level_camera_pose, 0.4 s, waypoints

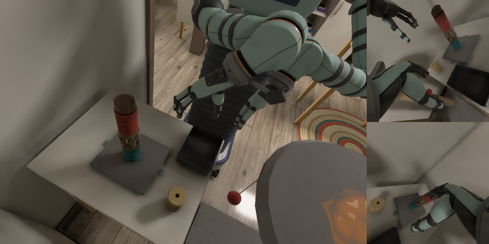R 81 321 272, 0 100 0, -100 0 -8, 72, tips 13 -3 105, 18 81 105, 3 82 105. L 242 399 340, 0 100 0, 72 0 69, 70, tips 13 2 105, 18 -81 105, 4 -80 105. Base. Camera 672, 12 79 60, 99 -15 0
R520580318500600500400500492072t500500500i500500500m500500500 L561600335500600500572500569070t500500500i500500500m500500500 B500500500

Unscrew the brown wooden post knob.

Rt500500499 Lt500500499i500500499m500500499 B525496434
